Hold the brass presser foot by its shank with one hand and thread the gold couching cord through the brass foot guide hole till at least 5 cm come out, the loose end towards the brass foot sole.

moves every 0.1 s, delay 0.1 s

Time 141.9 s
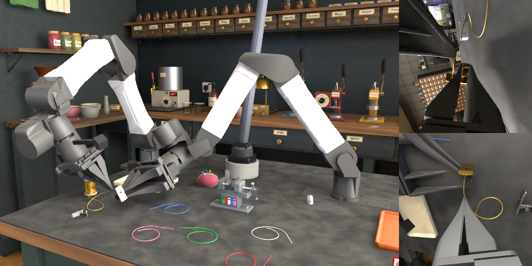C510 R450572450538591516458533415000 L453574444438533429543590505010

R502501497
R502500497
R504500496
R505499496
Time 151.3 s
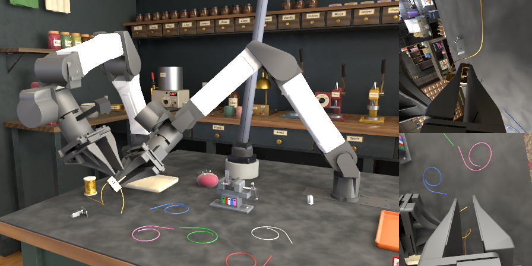C510 R459555427545589489452514413022 L449571450444556440561577515010

R482491481489501507500 L528521514518507471500
R482491481490501507500 L527520515518507471500
R481492481490501507500 L528518515518507470500
R481493481491501507500 L529517515519506470500
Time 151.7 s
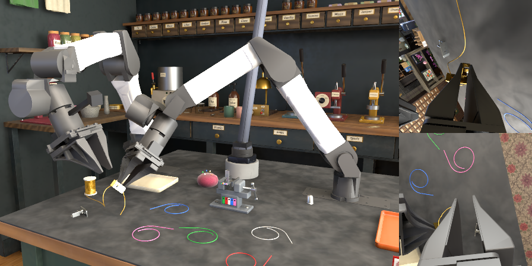C510 R454552422540590480450503414022 L452573453454575452577560521010

R480494482491501507500 L531515515518507470500
R480495482492501507500 L532514515518507470500
R480495482492500507500 L533513515518508470500
R482495483493500506500 L532511515517507471500
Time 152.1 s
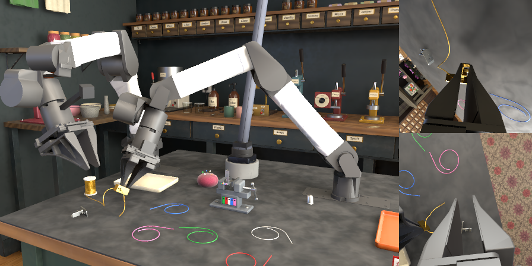C510 R448550417534590471448492415022 L455575455472591468590537524010

R484496485494500506500 L532509514516507473500
R488497489495500505500 L530508513513506477500
R491499492 L528507511510505481500
L522510509
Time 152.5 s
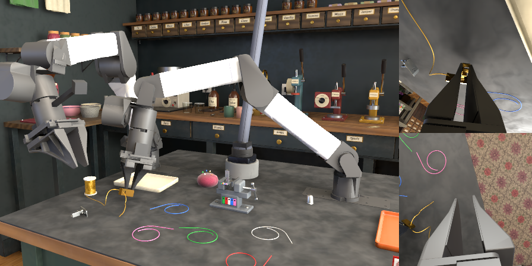C510 R445548413531589467448486415022 L458576457486597480595519523010

L514512506
L508514504
L504512502
L502509501
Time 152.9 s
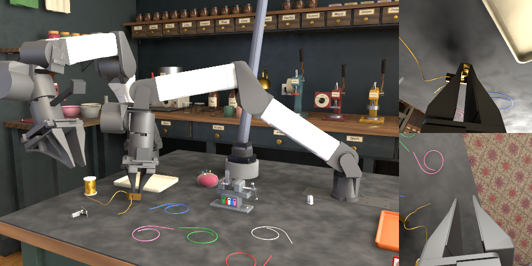C510 R444548413530589466448485416022 L462579459494598483597509522010

hold
L500504501
hold
hold
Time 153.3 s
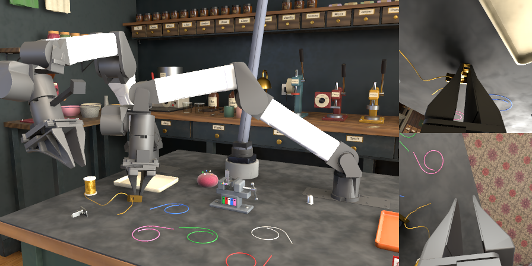C510 R444548413530589466448485416022 L463580459495599484597508522010

hold
hold
hold
L500505500501501500510
L500505500501501500509
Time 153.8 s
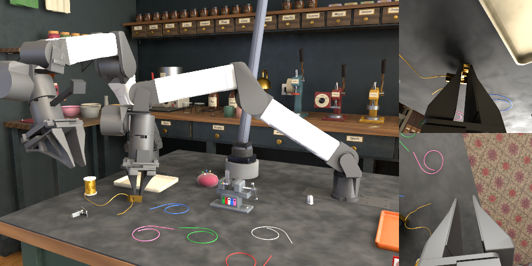C510 R444548413530589466448485416022 L463580459495599484597508522010

hold
hold
L503504501
L502495502501502501500
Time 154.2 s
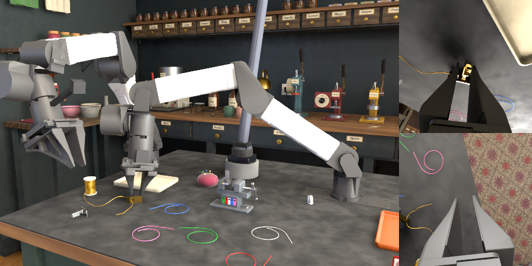C510 R444548413530589466448485416022 L462580459494599484597510522019

L502485502501502504500
L505476503502503508503
L506467503503504513506
L508463503504504519500
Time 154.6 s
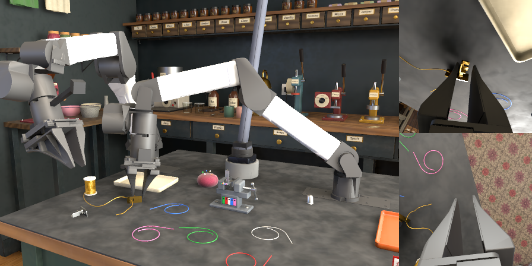C510 R444548413530589466448485416022 L464578459493599485597510521022

L509461502505505523505
L509460501506505527500
L505461501506506528500
L499469502505505524500
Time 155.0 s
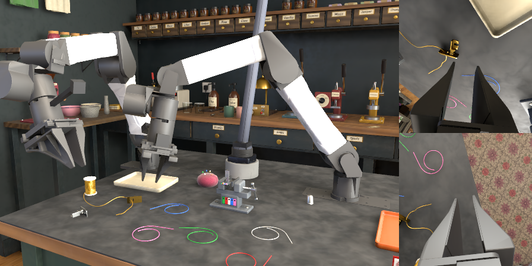C510 R444548413530589466448485416022 L471568459479597489595523520030

hold
hold
hold
hold
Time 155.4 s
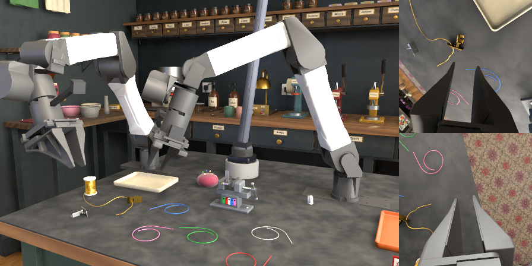C510 R444548412530589466448485416022 L473562459463593493591538518030

hold
hold
hold
hold
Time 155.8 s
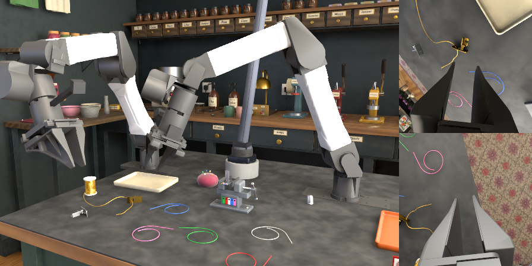C510 R444548412530589466448485416022 L471561459460592494590540518030

hold
hold
hold
hold
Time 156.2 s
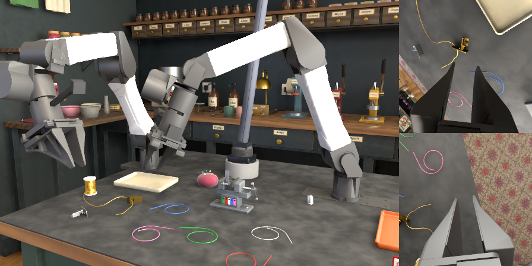C510 R444548412530589466448485416022 L471561459460592494590540518030

hold
hold
hold
hold
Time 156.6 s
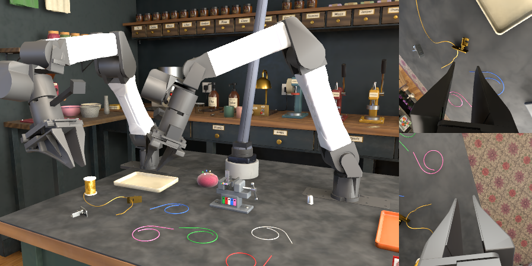C510 R444548412530589466448485416022 L471561459460592494590540518030

done
